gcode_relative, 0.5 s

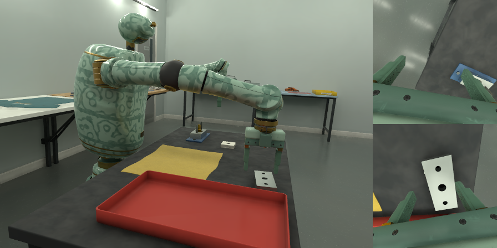R 641 -419 59, -1 -1 -100, 100 -7 -1, 78. L 518 326 162, 0 0 -100, 0 -100 0, 110. Base. Camera 483 -1226 347, -9 98 -20, 99 10 4

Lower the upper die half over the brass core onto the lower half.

T1 G91 G1 X8.8 Y-7.1 Z-35.5 A0.0 B0.1 C-0.6 S72.0
